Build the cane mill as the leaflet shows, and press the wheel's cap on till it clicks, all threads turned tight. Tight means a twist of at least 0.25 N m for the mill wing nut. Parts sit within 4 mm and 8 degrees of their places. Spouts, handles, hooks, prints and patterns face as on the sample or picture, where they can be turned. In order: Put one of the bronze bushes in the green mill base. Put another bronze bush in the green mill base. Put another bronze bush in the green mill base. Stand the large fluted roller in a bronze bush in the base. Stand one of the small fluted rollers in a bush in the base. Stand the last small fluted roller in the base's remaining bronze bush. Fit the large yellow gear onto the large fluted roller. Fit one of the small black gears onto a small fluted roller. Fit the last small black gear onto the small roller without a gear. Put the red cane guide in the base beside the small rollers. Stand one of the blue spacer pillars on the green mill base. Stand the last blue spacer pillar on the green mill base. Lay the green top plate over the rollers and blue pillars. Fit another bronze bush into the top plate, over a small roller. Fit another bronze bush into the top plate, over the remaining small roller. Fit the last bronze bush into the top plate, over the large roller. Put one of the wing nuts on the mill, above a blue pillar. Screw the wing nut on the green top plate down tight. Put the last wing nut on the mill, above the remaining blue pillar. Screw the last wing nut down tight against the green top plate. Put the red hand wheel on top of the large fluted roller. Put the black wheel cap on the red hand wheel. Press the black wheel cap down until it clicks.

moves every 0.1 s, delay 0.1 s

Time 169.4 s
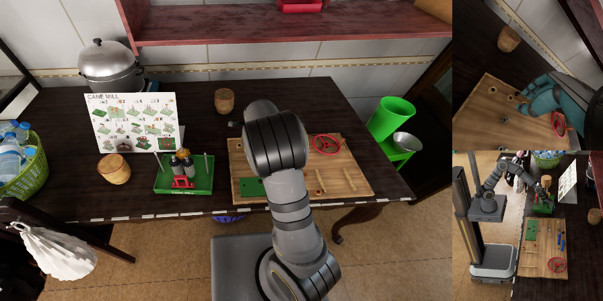C552 R530650392500600500525500597019t513523605i517555606m503555605e521559301

R564509531500503500500
R564509530500503500500
R564509529500503500500
R564508529500503500500
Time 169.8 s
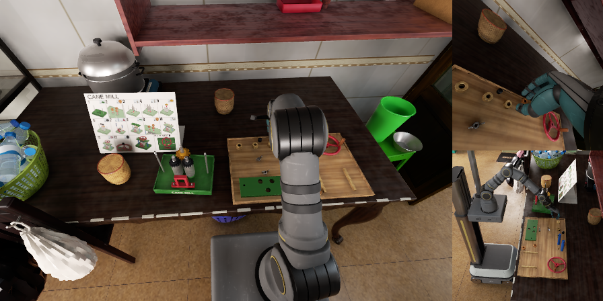C552 R551653402500600500528500596019t513523605i517555606m503555605e533565310

R564508529500503500500
R564508529501503500500
R564508528501503500500
R562508527501503500500
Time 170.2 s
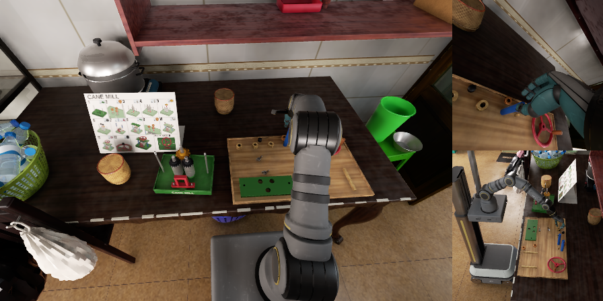C552 R569655410500600500531501595019t513523605i517555606m503555605e543572316

R556510523500503500500
R547512520
R532512513
R518510508501501499500
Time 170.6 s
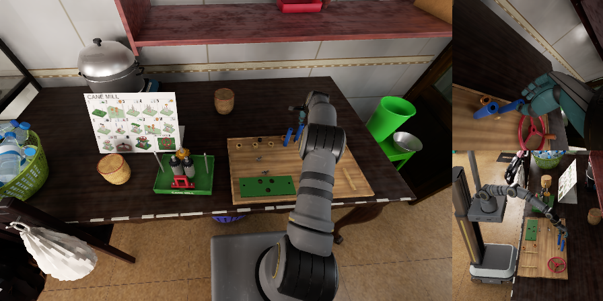C552 R587659418499600499534501594019t513523605i517555606m503555605e554587322

hold
hold
hold
hold
hold
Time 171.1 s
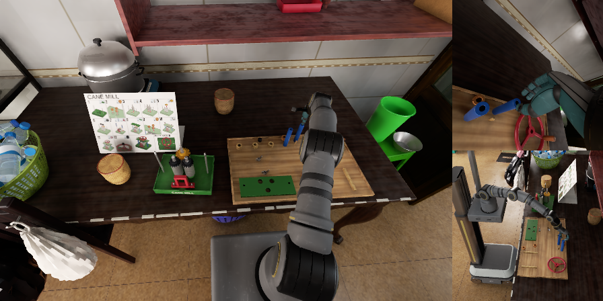C552 R590661419500600500534500594019t513523605i517555606m503555605e556593323

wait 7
R500503500t500495500i500506500m500505501
R500506500t500494500m500506501
R500511501
R501515501
R501518501
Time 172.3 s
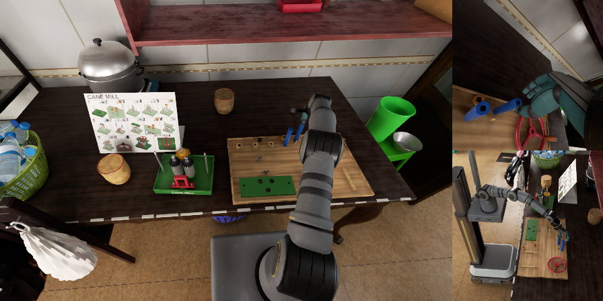C552 R590663419500600500534500594029t512519605i517560606m503560606e556594324

R501518500
R500515500
R500511500
hold
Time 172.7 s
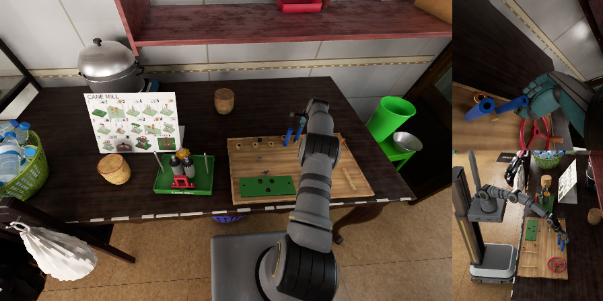C552 R591669419500600500534500594031t512518605i517561606m503561606e557599324

R500503500
hold
hold
hold
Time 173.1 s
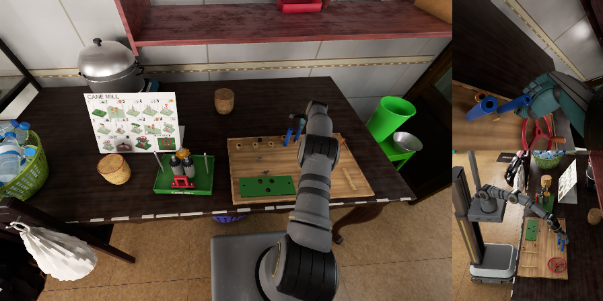C552 R591670420500600500534500594031t512518605i517561606m503561606e557599325

Rt500506500i500494500m500494500
hold
Ri500494500m500494500
Rt500505500i500493500m500494500
Rt500504500i500494500m500494500
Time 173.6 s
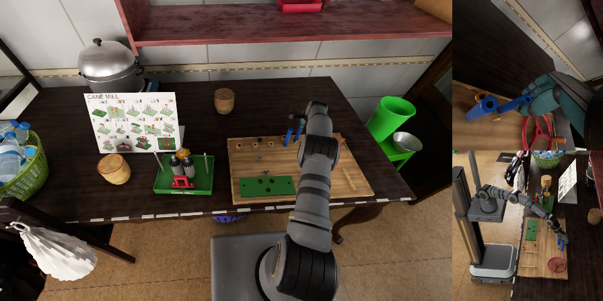C552 R591670420500600500534500594020t513523605i517555606m503555606e557599325

Rt500504500i500493500m500494500
Rt500503499i500496499m500498499
Rt501510497i500494497m500497498
Rt502517494i500490496m500496497
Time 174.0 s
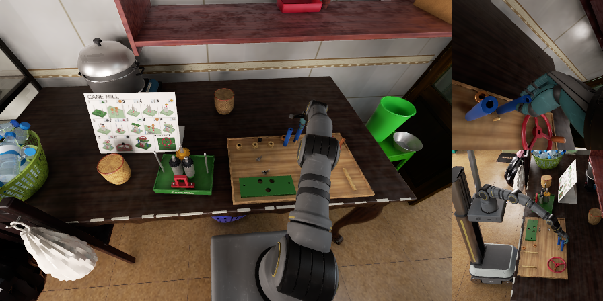C552 R591670420500600500534500594015t513524605i518550606m503552606e557599325

Rt502519493i499489495m501494497
Ri499489496m501493497
Rt501517494
hold
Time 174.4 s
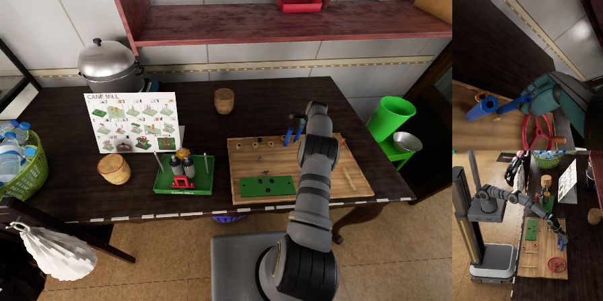C552 R591670420500600500534500594012t513526604i518550605m504552605e557599325

hold
R500496500
R499493500
R496486501
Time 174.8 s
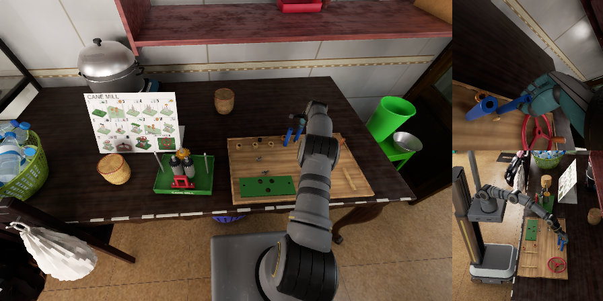C552 R591670420500600500534500594012t513526604i518550605m504552605e557599324

R491481502501498500500
R479475505501496500500
R465472507500493500500
R452471506500491500500
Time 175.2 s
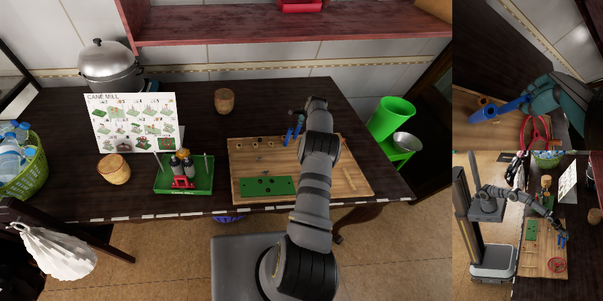C552 R587664421500600501532499595012t513526604i518550605m504552605e555595324

R443472503500489500500
R439473498500489500500
R437474494500488500500
R437475490499488501500
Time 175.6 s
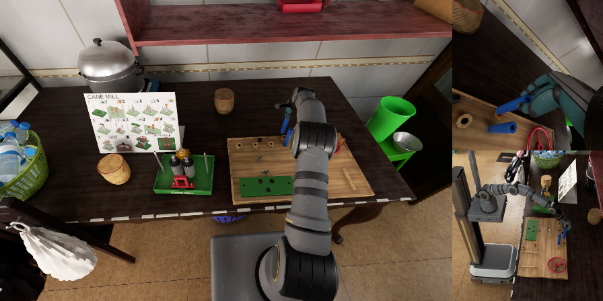C552 R565654421500600501519499598012t513526604i518550605m504552605e546583322

R437476487499488501500
R437476486499489500500
R437477485500489500500
R437477484500489500500
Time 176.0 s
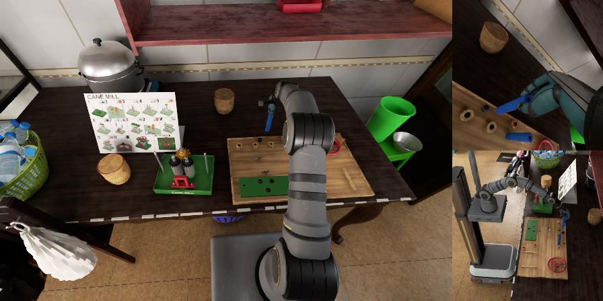C552 R547647418500600500507500600012t513526604i518550605m504552605e541575318

R438478484500488500500
R438478483500488500500
R437480483499488501500
R437481481499488501500
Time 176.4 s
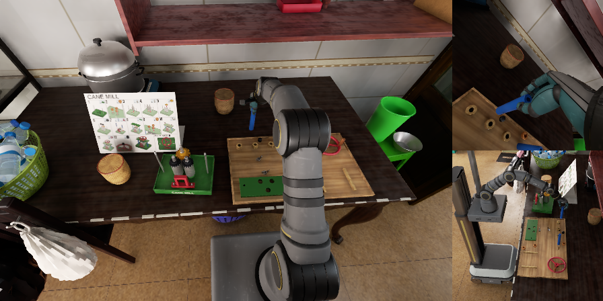C552 R526640412500600501493499600012t513526604i518550605m504552605e534568313

R437483480499488500500
R437483479500488500500
R437484479500488500500
R437486478500488500500
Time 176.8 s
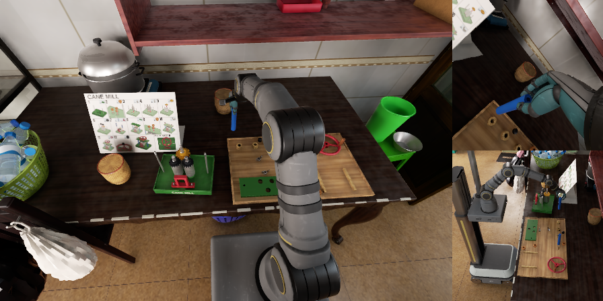C552 R505634406500600500480500598012t513526604i518550605m504552605e528564308

R437487477500488500500
R437488476500488501500
R438489475500487501500
R438490474500487501500
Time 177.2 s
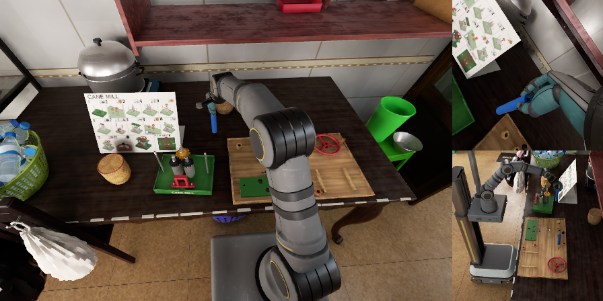C552 R483630398500600500466500594012t513526604i518550605m504552605e522562304

R438492473500487500500
R438492473500488500500
R439492472500488500500
R439491472500487500500
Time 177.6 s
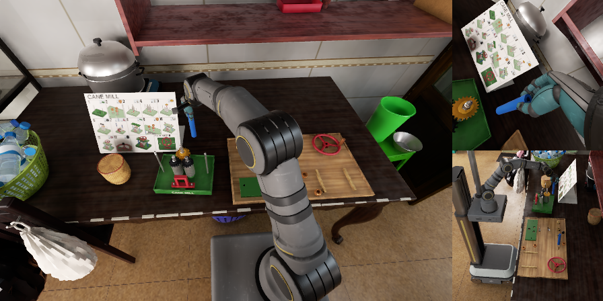C552 R460627389500600500452500587012t513526604i518550605m504552605e515562301

R440491471500487500500
R440491469500487500500
R442491469500488501500
R449495471500489501500
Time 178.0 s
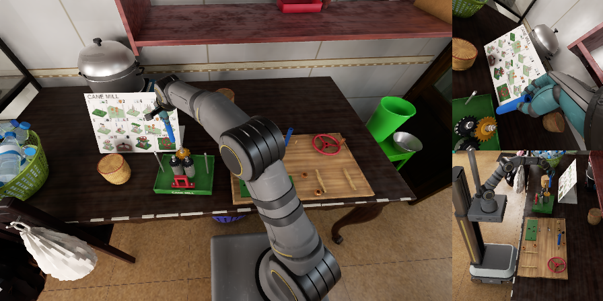C551 R446623380500600501440500580012t513526604i518550605m504552605e515562301

R459499476500491501500
R473503483500494500500
R485504490
R495504496
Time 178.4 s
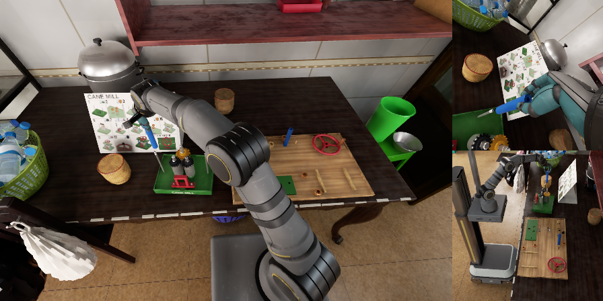C551 R433623372500600501432500574012t513526604i518550605m504552605e508566300

hold
hold
hold
hold
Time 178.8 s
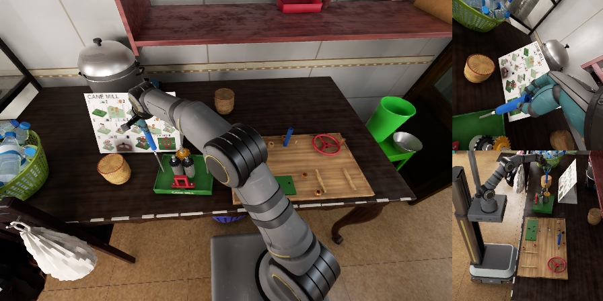C551 R432624372500600501432500574012t513526604i518550605m504552605e508566300

hold
hold
R502499500
hold
hold
